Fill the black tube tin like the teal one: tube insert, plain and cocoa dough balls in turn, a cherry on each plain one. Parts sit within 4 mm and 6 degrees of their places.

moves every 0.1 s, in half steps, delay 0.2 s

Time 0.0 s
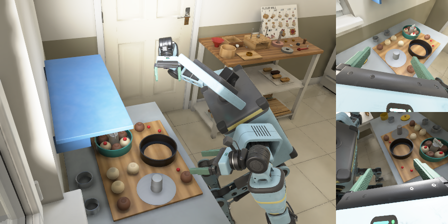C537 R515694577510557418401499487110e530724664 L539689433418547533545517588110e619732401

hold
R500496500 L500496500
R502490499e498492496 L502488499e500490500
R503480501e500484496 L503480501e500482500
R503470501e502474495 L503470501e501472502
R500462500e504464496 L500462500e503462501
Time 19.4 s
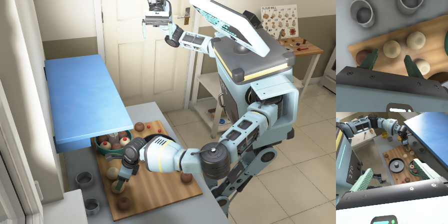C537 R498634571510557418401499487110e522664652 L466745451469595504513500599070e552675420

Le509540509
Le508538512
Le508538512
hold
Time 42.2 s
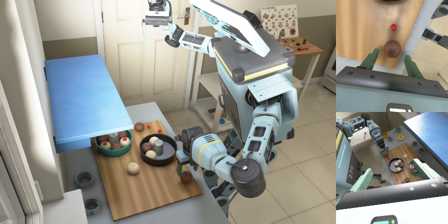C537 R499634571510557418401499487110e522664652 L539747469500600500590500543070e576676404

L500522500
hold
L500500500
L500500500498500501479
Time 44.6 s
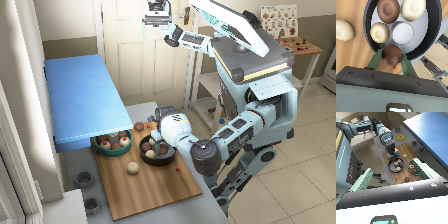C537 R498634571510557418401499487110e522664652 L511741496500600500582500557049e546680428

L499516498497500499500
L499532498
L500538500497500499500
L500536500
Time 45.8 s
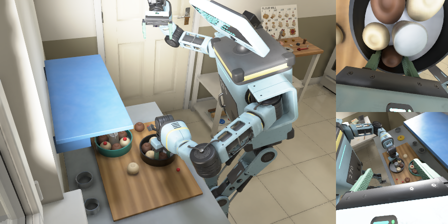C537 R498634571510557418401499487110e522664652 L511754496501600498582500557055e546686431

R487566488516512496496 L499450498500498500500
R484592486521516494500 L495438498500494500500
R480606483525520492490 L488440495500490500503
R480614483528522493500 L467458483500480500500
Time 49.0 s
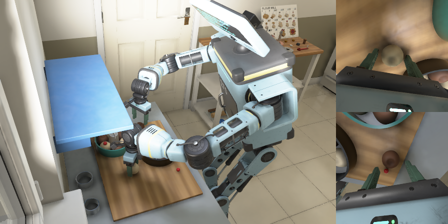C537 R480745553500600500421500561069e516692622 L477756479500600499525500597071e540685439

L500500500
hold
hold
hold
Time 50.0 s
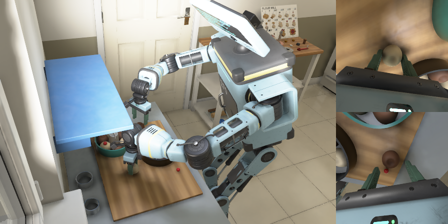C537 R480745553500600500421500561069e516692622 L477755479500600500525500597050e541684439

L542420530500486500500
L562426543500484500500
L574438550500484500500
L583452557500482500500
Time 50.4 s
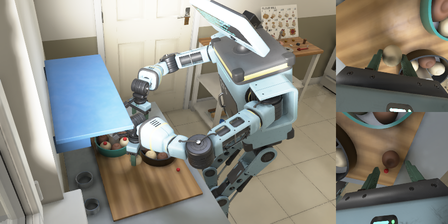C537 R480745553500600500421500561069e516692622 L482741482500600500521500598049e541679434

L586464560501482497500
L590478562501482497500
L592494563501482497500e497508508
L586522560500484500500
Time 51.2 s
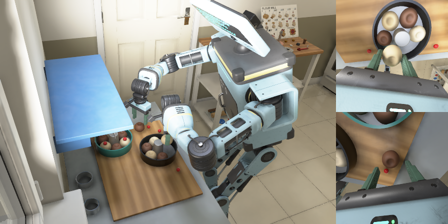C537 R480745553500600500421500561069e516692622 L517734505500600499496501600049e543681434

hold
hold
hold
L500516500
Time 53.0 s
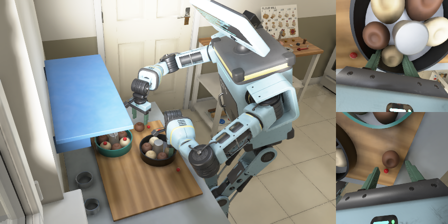C537 R480745553500600500421500561069e516692622 L520754507500600500491500600055e546692436

L499442498501502502500
L500448496503508505500
L503464487506516512500
L506480477510524520496e528480452
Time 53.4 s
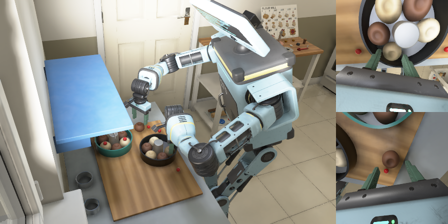C537 R480745553500600500421500561069e516692622 L520746507499600500492500600055e545689435

L510492470511526521500
L510498470511528521497
L511502472513528521500
R500500500 L511504472513528521496
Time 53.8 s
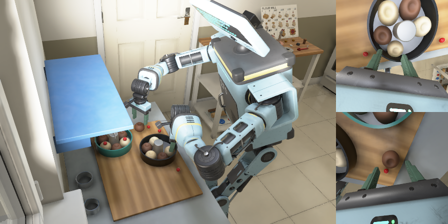C537 R480745553500600500421500561069e516692622 L521741503488599507508493599051e551685425

L510504470511528521500
R500504500 L510504470511528521497
R501524497 L511504472511526521500
R501546497 L511506472511526521496
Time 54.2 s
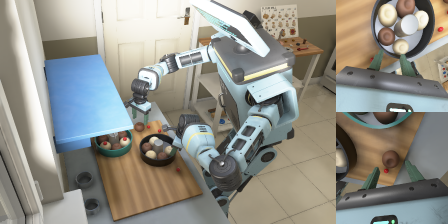C537 R480745553500600500421500561069e516692622 L523741497475595520530488595044e563683414

R501552497500502500500 L512506471511528521500
R499542498500502500480 L512506471511528521496
R502524499 L513506473511528521500
L512508474513528521500
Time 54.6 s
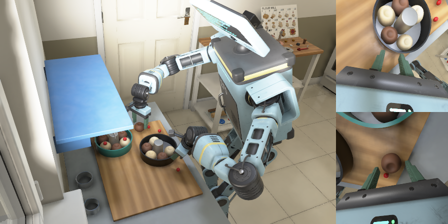C537 R480753553500600500421500562069e517695621 L525742491466588534551487585037e578680405

L513508473513528521500
L513510473512528523500
L514510475512528523500
L512510476513528521500e522470491
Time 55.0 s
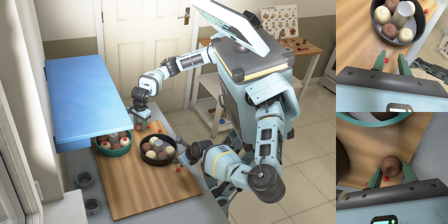C537 R480756553500600500421500562051e518696621 L528744485462578549569489571033e591675399

L511508481508522516500e508472494
L504506485505514513500
L506508490505514511500
L506506490505514509500
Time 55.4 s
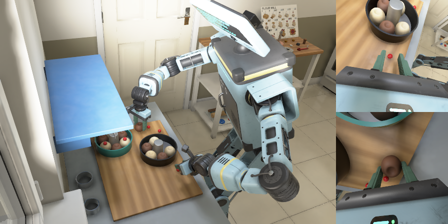C537 R480756553500600500421500562050e518696621 L531746480461568562582496557033e597670397

L504502494504508507500
L501502497
hold
hold
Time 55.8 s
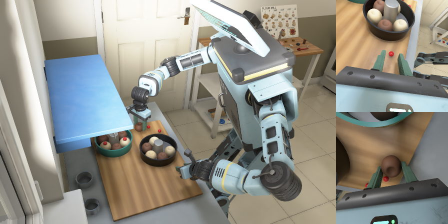C537 R480756553500600500421500562050e518696621 L532747478462563567587499550033e598669397

R507478492
R518456482
R537446466
R556452451
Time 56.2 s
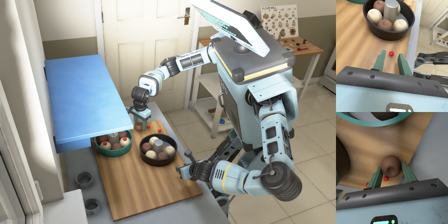C537 R481755552500600500421500562050e517696621 L532747478462563568587499550033e599669397

R566458440
R567462437
R569470436
R570478435
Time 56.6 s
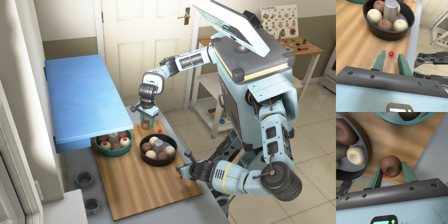C537 R491744543500600500421500562050e516694616 L532747478462563568587500550033e599669397

R572488434e492490448
R569500438e492490448
R555512450
R538520465
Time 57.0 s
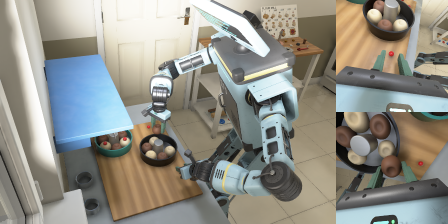C537 R507739529500600500421500562050e514694605 L532747478462563568587499550033e599669397

R519512484
R506504495
R500500500
hold
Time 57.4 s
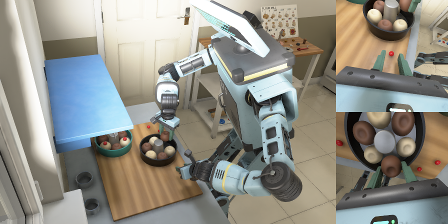C537 R515742521500600500421500562050e515696598 L532747478462563568587500550033e599669397

R500502500
R501516502
R502530504
R501536502
R500534500
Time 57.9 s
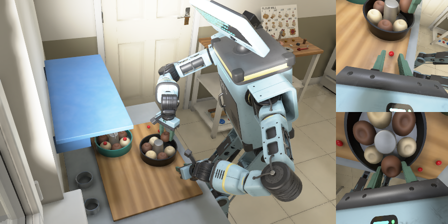C537 R516743521500600500421501562050e515696598 L532747478462563568587500550033e599669397

R500530500
R501526502
R500522500
R500518500500500500506
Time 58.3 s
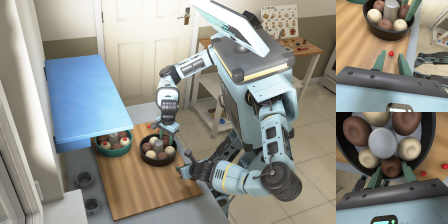C537 R516750521500600500421500562050e517699599 L532747478462563568587499550033e599669397

R500512500
hold
hold
hold
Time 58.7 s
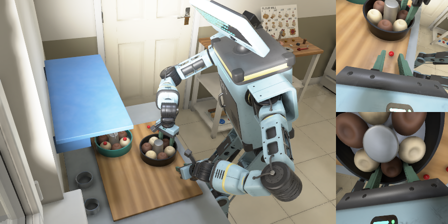C537 R516754521501600500421501562056e518701599 L532747478462563568587500550033e599669397

R500476500
R500452500
R496440502497498504500
R495444507491498505497
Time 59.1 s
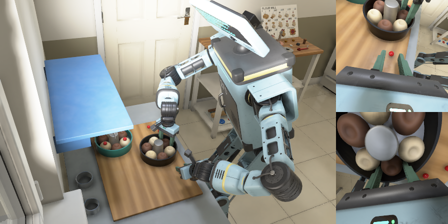C537 R516751521500600500421501562056e518700599 L532747478462563568587500550033e599669397

R485460528483494511500
R476482546476492514494
R472498555472492516500
R472502555471490517495
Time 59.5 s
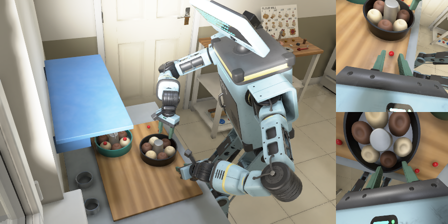C537 R513741525494599490419501559048e515696605 L532747478462563568587499550033e599669397

R471504553471490517500
R471508553471490517495
R472510555471490517500
R471510553469492518495
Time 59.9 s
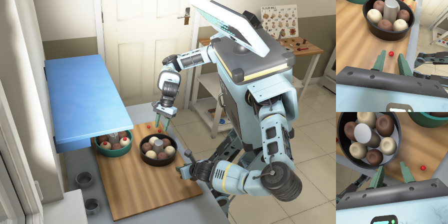C537 R507741537484593469415503553038e520697628 L532747478462563568587499550033e599669397

R471510553469492518500
R472512552471490517500
R470512551471490517500
R471514548471490517500
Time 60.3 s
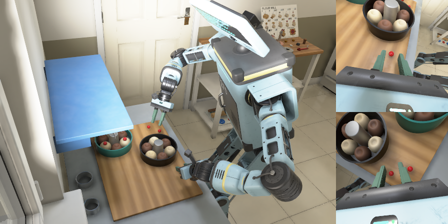C537 R501744548475581447412503547033e532696650 L532747478462563568587500550033e599669397

R473514545472490516500
R474514538475492513500
R482508522484496508500
hold
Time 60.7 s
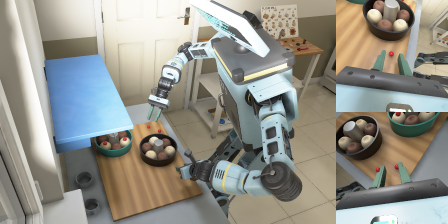C537 R495747558470565430408501540033e543692664 L532747478462563568587500550033e599669397

hold
hold
hold
R494520488502500499497
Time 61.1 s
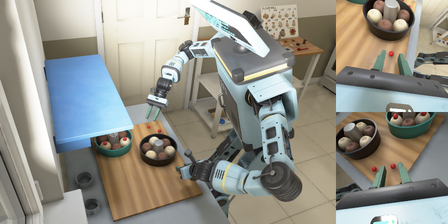C537 R494747560470561427408500539033e545690666 L532747478462563568587500550033e599669397

R490538476501500497496e482524473
R489542474499500498497e483524471 L500500500
R489532479e488520477
R496518488
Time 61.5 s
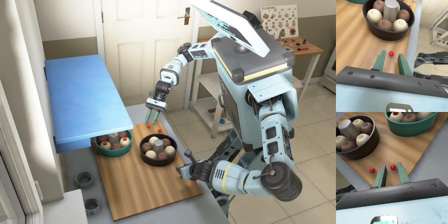C537 R492752557470561427408501539027e543693663 L532747478462563568587499550033e599669397

hold
R498500501
R498500501500500500497
R500500500500500500496
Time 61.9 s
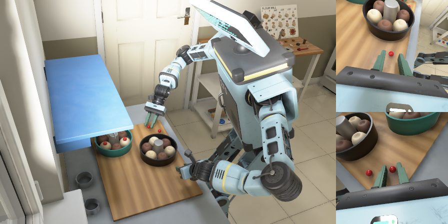C537 R491756555470561427408501539027e542695660 L532747478462563568587500550033e599669397

R500500500500502500497
hold
R500500500500500500497
hold
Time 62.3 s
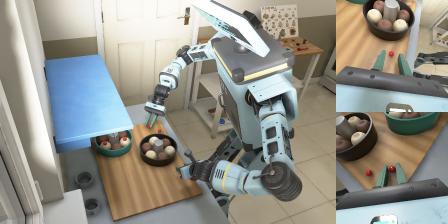C537 R491756555470561427408501539021e542696660 L532747478462563568587500550033e599669397

R500500500500500500497
hold
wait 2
R503476492500494500500
R509450478500488500500
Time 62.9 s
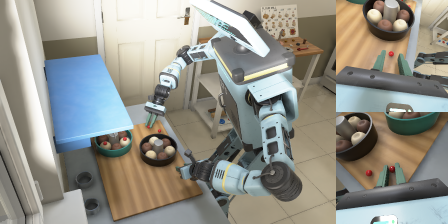C537 R491756555470561427408501539017e542696660 L532747478462563568587500550033e599669397

R517440453500482500500
R527446430500478500500
R531452415500474500500e452494455
R533462414500474500500e451496447
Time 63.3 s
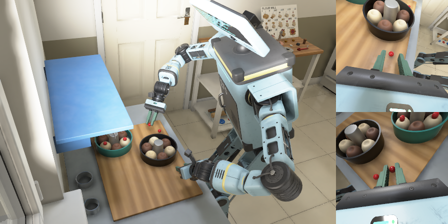C537 R493747550475561425405501532017e538693659 L532747478462563568587500550033e599669397

R527478426500478500500
R523494444499484498500
R511498470
R504500489500498500500
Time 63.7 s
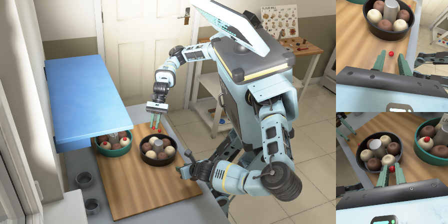C537 R500740532489561422401501514017e529692649 L532747478462563568587499550033e599669397

hold
hold
R499504485
R498508470
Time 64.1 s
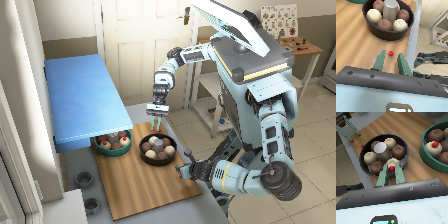C537 R501739528492561421401501511017e527693645 L532747478462563568587500550033e599669397

R497514463
R497518468
R499520480
R499520494500500500508
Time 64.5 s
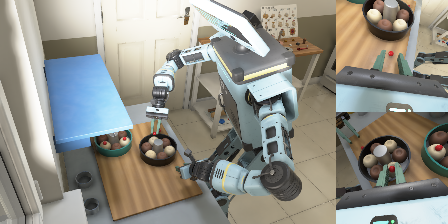C537 R501741523492561421401501511017e526696641 L532747478462563568587500550033e599669397

hold
R500504500
hold
hold
